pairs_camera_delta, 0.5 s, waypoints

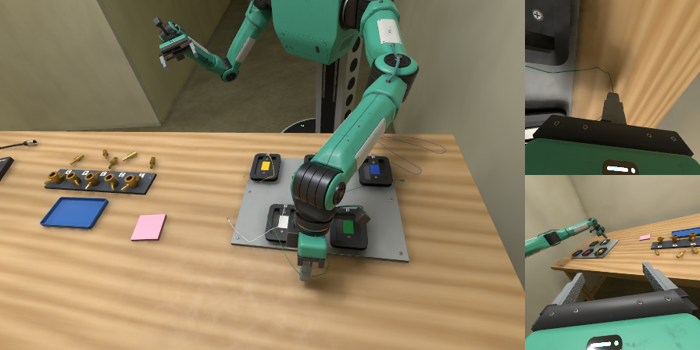R -307 -429 989, 37 76 -54, -90 43 -2, 110. L 88 205 548, -4 90 44, -12 43 -90, 0. Camera 586, -13 -66 -74

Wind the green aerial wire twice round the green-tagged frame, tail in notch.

R: position x=+0 y=+0 z=+0 | L: position x=-9 y=+13 z=-13 rotation rx=-5.9 ry=-4.5 rz=+0.6
